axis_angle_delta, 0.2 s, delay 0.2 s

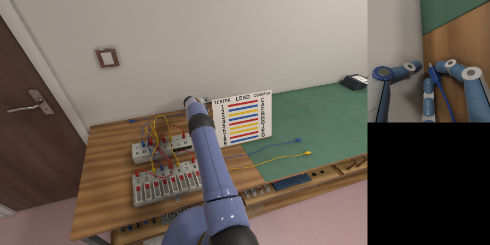R 822 -233 820, 53 -58 -62, -41 46 -79, 26, tips 0 -22 147, 18 10 146, -18 10 146. Base. Head -15 44. Camera 19 130 1509, 70 -19 -69, -26 -97 0

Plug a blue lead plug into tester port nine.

position: -0.2 0.2 0.3; gripper: 3.7; thumb: 0.0 -0.2 0.0; index: 0.7 0.5 0.0; middle: -0.3 0.2 0.0
base: 0.0 0.0 0.0
